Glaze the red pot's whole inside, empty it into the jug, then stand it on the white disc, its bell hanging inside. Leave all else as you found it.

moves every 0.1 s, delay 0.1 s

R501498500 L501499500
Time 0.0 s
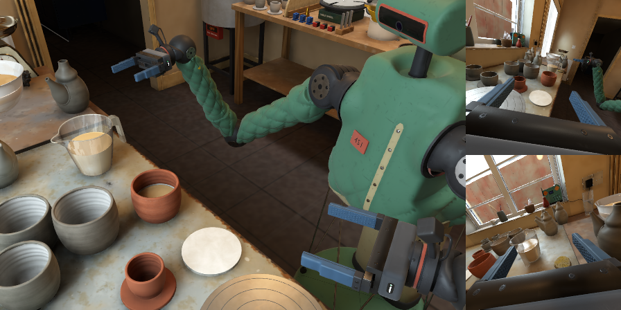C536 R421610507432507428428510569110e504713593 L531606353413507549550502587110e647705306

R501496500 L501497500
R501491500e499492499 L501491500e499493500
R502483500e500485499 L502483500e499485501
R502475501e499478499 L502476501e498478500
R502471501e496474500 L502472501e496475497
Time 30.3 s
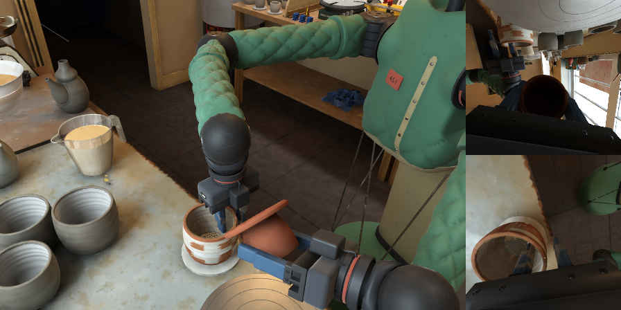C536 R498641391505600505581493558042e490595515 L507603347418513556443470424067e605692376

hold
hold
hold
hold
hold
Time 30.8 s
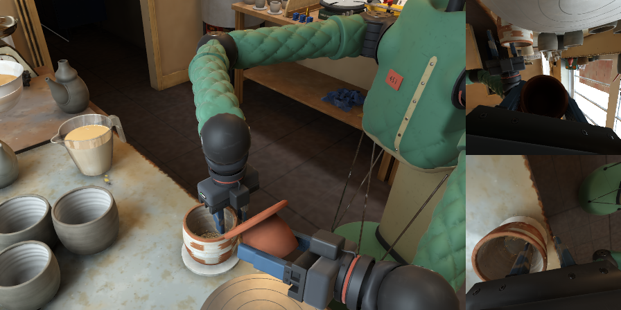C536 R498641391505600505581493558042e490595515 L506603347418513556443470424067e605692376

R500493501
R500486500
R500474500
R500465499
R500455497498498501500
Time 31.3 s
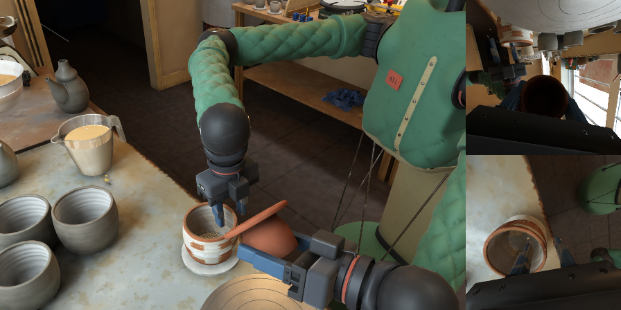C536 R498634391505600505581493558042e490592514 L506603347418513556443470424067e605692376

R502450493495495503540
R507447486490490506540
R511448480485485508540
R514452476484483511540
R515454474484483513533
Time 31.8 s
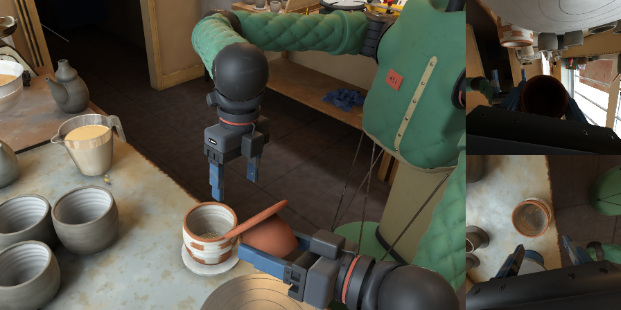C536 R501609383496599488570511571088e492579513 L507603347418513556443470424067e605692376

R516455470483483514500
R516458468483482515500
R514464469484483517500
R513471469485484518500
R509481473487486516500
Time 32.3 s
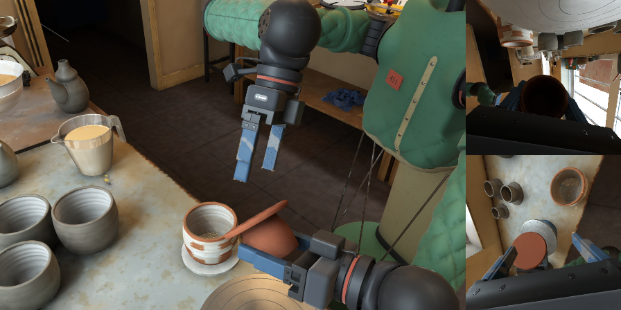C536 R508588366478587457536549580110e495569511 L507603347418513556443470424067e605692376

R505490479490490513500
R501498486494494509500
R499501492497497504500
R499501497
hold
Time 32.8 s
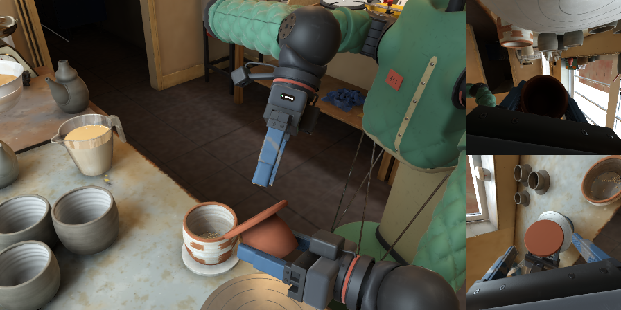C536 R509585357471577443516562577110e496568508 L506603347418513556443470424067e605692376

R501498502499500500500
hold
R500500501
R498504498
R497510494500500501500
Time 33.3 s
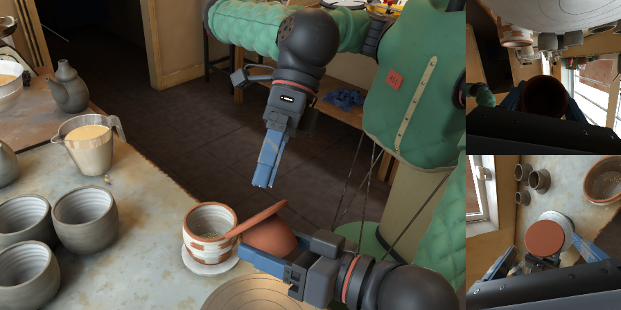C536 R509586356471577443516563576110e496569508 L507603347418513556443470424067e605692376

R495513491
R495514489
R496513491
R496511493
R497508495
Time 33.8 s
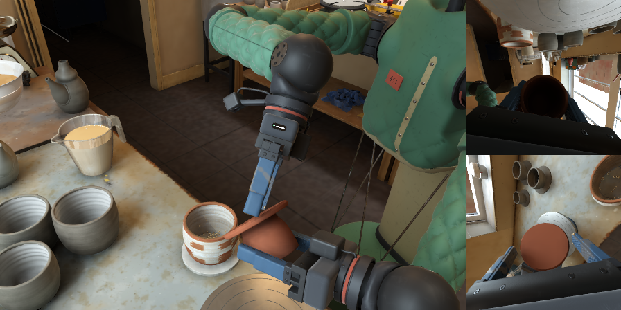C536 R506594351470577443515563576110e497573504 L506603347418513556443470424067e605692376

R498505496
R499502498
hold
hold
R501498502500500500460
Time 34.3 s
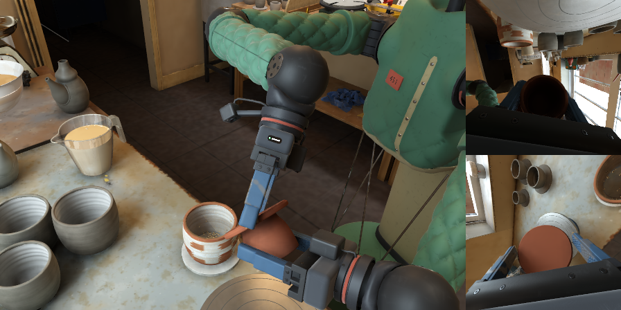C536 R505596349470576443515563576110e497575503 L506603347418513556443470424067e605692376

R501498502500500500460
R501498502500500500460
R501498501500500500460
R501498501500500500490
R501498502500500500490
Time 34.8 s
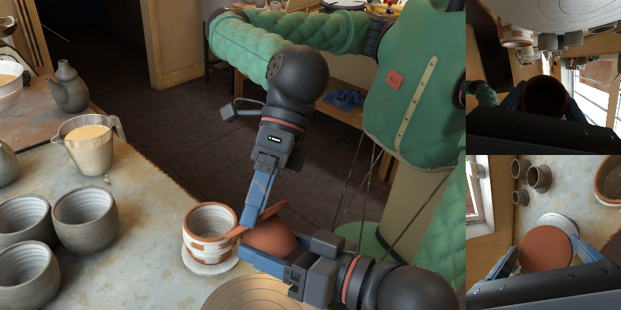C536 R505596349470577443515563576101e498575503 L507603347418513556443470424067e605692376

R501498502499500500490
hold
hold
hold
L501497501501499500500
